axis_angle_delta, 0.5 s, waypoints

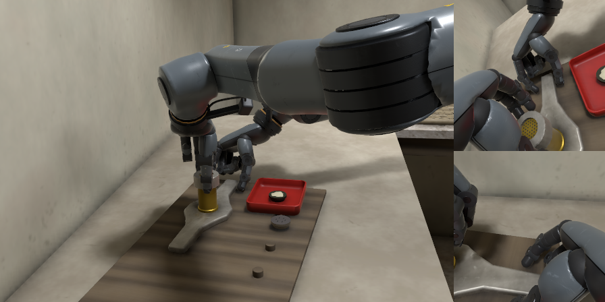R 687 48 823, -10 52 -85, 100 5 -8, 26, tips 17 16 124, 26 72 124, 6 44 66, -13 42 59. L 662 161 886, -1 0 -100, -54 84 1, 54, tips 20 -10 124, 27 -82 125, 6 -80 124, -13 -42 58. Base. Camera 193 833 1230, 50 -80 -34, -85 -52 -4

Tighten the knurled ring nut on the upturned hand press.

right position: 0.0 -0.1 2.4; rotation: 0.19 -0.97 -0.14 0.1; gripper: 3.1; thumb: -0.1 -0.3 -0.1; index: 0.0 0.7 0.0; middle: 0.0 -0.1 0.9; ring: 0.0 -0.3 0.7
left position: -1.5 1.9 4.5; rotation: 0.01 -0.01 1.00 4.8; gripper: 6.2; thumb: -0.3 0.3 0.0; index: 0.0 -0.4 0.0; middle: 0.0 -0.6 0.0; ring: 0.0 0.2 0.8
